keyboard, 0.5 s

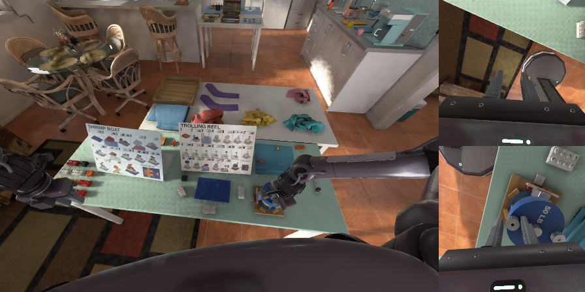R 257 720 231, 0 100 0, -32 0 95, 31. L -490 531 171, 0 100 0, 98 0 19, 31. Base. Camera 854, 0 79 61, 100 0 0

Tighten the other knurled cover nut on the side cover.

R> r1 x13
